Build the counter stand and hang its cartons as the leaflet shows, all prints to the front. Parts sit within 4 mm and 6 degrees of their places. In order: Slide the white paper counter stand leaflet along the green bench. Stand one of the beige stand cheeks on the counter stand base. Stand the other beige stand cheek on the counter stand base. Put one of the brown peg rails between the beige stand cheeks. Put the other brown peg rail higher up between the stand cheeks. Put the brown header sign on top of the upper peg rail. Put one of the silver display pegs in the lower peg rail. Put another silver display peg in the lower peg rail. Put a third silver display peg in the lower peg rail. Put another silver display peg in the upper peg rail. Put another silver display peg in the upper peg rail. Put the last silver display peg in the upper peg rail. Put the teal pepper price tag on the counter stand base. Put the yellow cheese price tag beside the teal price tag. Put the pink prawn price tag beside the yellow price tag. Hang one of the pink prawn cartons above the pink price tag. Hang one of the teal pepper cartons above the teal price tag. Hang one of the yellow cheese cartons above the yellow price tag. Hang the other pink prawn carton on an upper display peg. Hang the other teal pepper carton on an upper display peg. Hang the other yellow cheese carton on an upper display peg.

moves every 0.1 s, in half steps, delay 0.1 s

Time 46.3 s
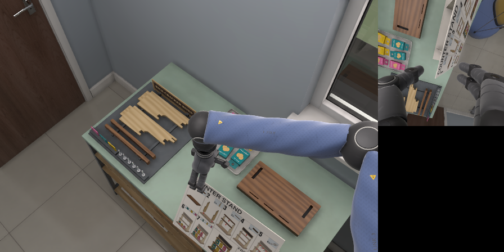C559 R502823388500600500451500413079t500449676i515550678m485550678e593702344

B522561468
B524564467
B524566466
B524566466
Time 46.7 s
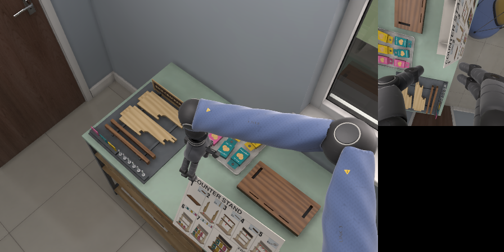C559 R495823399500600500444500417079t500449676i515550678m485550678e583702347

B524565466
B522562468
B520557470
B518551473
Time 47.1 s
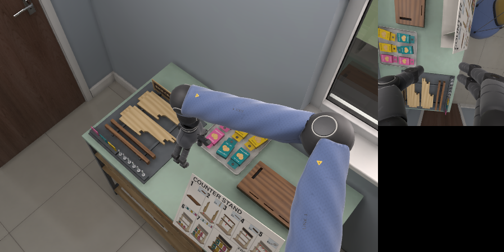C559 R489823413500600500436500423079t500449676i515550678m485550678e572702352

B516545477
B513536482
B509527486
B506517491
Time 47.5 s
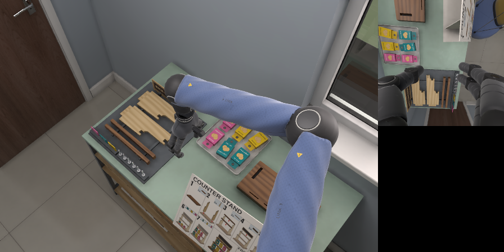C559 R486823422500600500431500428079t500449676i515550678m485550678e564702355

B503508496
B502505498
B503510498
B506518496
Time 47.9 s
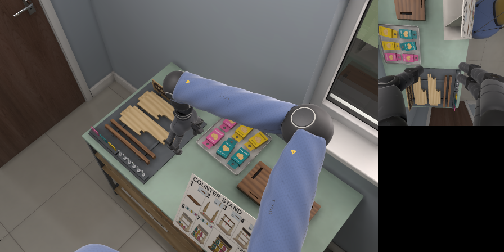C559 R485823424500600500429500429079t500449676i515550678m485550678e562702357

B509525494
B512532492
B514539490
B517546488
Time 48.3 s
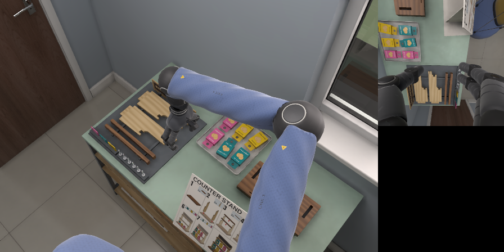C559 R480823430500600500428500430079t500449676i515550678m485550678e555702362

B519551487
B521556486
B522561485
B524564484
